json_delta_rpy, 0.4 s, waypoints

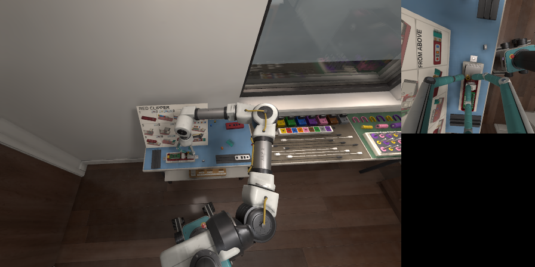R 505 -114 76, -1 0 -100, -73 68 0, 23, tips 0 -18 200, 15 8 199, -16 9 200. Base. Head -22 60. Camera 99 -32 1013, 46 -19 -87, -38 -92 0

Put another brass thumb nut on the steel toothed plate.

{"arm": {"position": {"x": 8.3, "y": -139.6, "z": 5.8}, "rotation": {"roll": 1.3, "pitch": -13.6, "yaw": 23.2}, "thumb": {"thumb_x": 0.0, "thumb_y": 0.4, "thumb_z": -0.5}, "index": {"index_x": -0.1, "index_y": -0.4, "index_z": -0.1}, "middle": {"middle_x": 0.1, "middle_y": -0.2, "middle_z": 0.1}}, "base": {"forward": 0.0, "left": -0.3, "turn_left": 0.0}}
